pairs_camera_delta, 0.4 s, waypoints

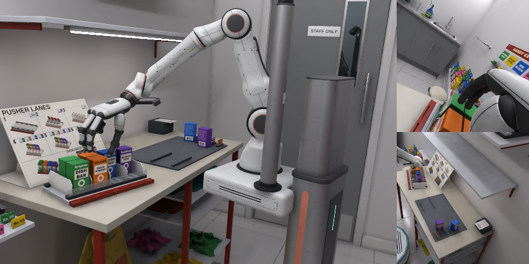R -339 55 1290, -24 97 -1, -62 -16 -77, 73, tips 21 19 177, 34 113 178, 9 113 178, -14 58 89, -30 55 81. Base. Camera 513, 5 -97 -22

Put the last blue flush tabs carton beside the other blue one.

position x=+52 y=-50 z=+120 rotation rx=+1.6 ry=+11.6 rz=+0.2 grip=-1 thumb thumb_x=+0 thumb_y=+0 thumb_z=+0 index index_x=+0 index_y=+0 index_z=+0 middle middle_x=+0 middle_y=+0 middle_z=+0 ring ring_x=+0 ring_y=-1 ring_z=+5 little little_x=+0 little_y=+0 little_z=+3 | base forward=+0 left=+0 turn_left=+0.0
